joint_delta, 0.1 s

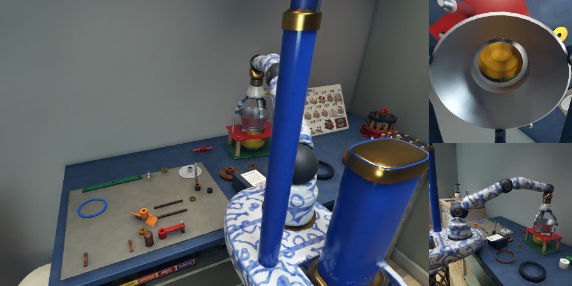R joints 24 54 9 45 -7 81 -128, 642 -217 200, 0 0 -100, -34 94 0, 142, tips 0 -91 141, 78 44 141, -77 44 142. Torso joints 590. Base. Camera -413 443 686, 81 -34 -47, -39 -92 0

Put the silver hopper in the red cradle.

R500501500499500500500500t500535509i455470508m543474508
